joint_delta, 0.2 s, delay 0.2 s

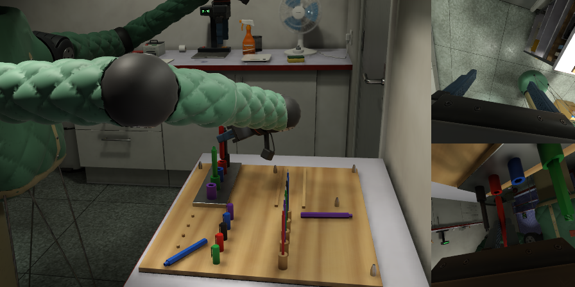R joints 97 22 -111 94 -18 73 78, 629 122 133, -77 45 -46, -50 -86 0, 13. L joints -11 85 38 109 93 -117 17, 538 692 320, 0 0 -100, 0 -100 0, 110. Torso joints 607. Base. Camera 842 -1095 555, -18 92 -34, 98 18 -4

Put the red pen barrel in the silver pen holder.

R498500499501497496499487
